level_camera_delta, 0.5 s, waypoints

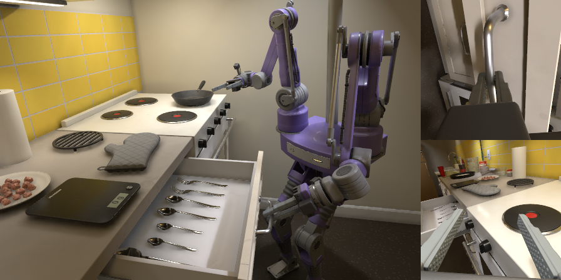R 42 269 1367, -65 7 -76, -73 21 65, 80. L 152 506 674, -82 55 18, -54 -83 12, 11. Camera 538, -1 36 93, 100 4 0

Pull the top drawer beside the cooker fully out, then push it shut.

R499500500 L313500542500501501489
